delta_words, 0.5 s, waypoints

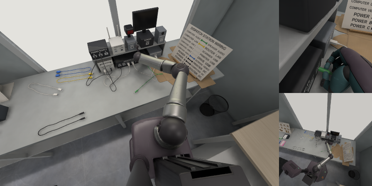R 55 728 775, -17 88 44, 93 -1 37, 0, tips 16 36 106, 19 56 108, 7 45 63, -10 43 56, -22 42 51. Base. Head -6 61. Camera 753, 0 87 49, 100 0 0

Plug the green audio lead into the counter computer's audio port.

R left 3 up 1 away 5 tipaway 0t506522486i504480485r500500500l500500500 B500500500
